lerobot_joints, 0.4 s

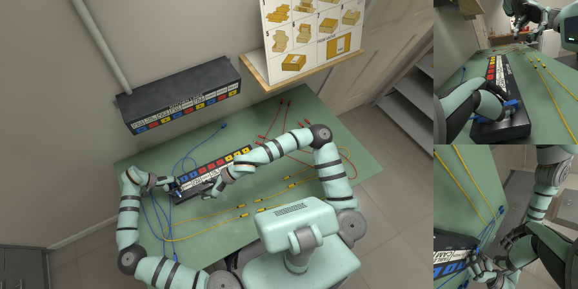R joints 123 45 -80 109 -83 32 102, 469 148 978, 59 56 -58, -75 65 -13, 23, tips 13 21 104, 18 57 105, 4 57 105. L joints 87 72 -64 73 -75 111 102, 533 255 873, -58 -15 -80, -25 97 0, 5, tips 13 -32 104, 17 -50 105, 1 -48 105. Torso joints 106. Base. Camera 212 184 1806, 43 -18 -88, -44 -90 -3
{"right_j1.pos": 123.1, "right_j2.pos": 44.7, "right_j3.pos": -79.8, "right_j4.pos": 108.9, "right_j5.pos": -82.7, "right_j6.pos": 32.4, "right_j7.pos": 102.3, "right_grip.pos": 28, "right_thumb_x.pos": 12.6, "right_thumb_y.pos": 21.5, "right_thumb_z.pos": 104.4, "right_index_x.pos": 17.6, "right_index_y.pos": 56.9, "right_index_z.pos": 105.4, "right_middle_x.pos": 3.5, "right_middle_y.pos": 57.0, "right_middle_z.pos": 105.3, "left_j1.pos": 87.4, "left_j2.pos": 71.8, "left_j3.pos": -64.0, "left_j4.pos": 73.1, "left_j5.pos": -75.0, "left_j6.pos": 111.3, "left_j7.pos": 102.3, "left_grip.pos": 6, "left_thumb_x.pos": 13.5, "left_thumb_y.pos": -31.7, "left_thumb_z.pos": 103.9, "left_index_x.pos": 17.1, "left_index_y.pos": -49.9, "left_index_z.pos": 104.9, "left_middle_x.pos": 0.6, "left_middle_y.pos": -48.4, "left_middle_z.pos": 104.8, "t1.pos": 106.3, "forward.pos": 0.0, "left.pos": 0.0, "turn_left.pos": 0.0}

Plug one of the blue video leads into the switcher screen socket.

{"right_j1.pos": 123.2, "right_j2.pos": 44.8, "right_j3.pos": -79.8, "right_j4.pos": 109.1, "right_j5.pos": -82.8, "right_j6.pos": 32.3, "right_j7.pos": 102.6, "right_grip.pos": 28, "right_thumb_x.pos": 13.0, "right_thumb_y.pos": 21.2, "right_thumb_z.pos": 105.1, "right_index_x.pos": 17.7, "right_index_y.pos": 57.4, "right_index_z.pos": 105.6, "right_middle_x.pos": 3.5, "right_middle_y.pos": 57.0, "right_middle_z.pos": 105.7, "left_j1.pos": 90.0, "left_j2.pos": 73.8, "left_j3.pos": -62.7, "left_j4.pos": 75.0, "left_j5.pos": -75.1, "left_j6.pos": 112.2, "left_j7.pos": 104.0, "left_grip.pos": 0, "left_thumb_x.pos": 16.4, "left_thumb_y.pos": -63.4, "left_thumb_z.pos": 85.0, "left_index_x.pos": 16.0, "left_index_y.pos": -26.8, "left_index_z.pos": 92.9, "left_middle_x.pos": 4.4, "left_middle_y.pos": -37.3, "left_middle_z.pos": 98.5, "t1.pos": 106.2, "forward.pos": 0.1, "left.pos": 0.2, "turn_left.pos": 0.0}
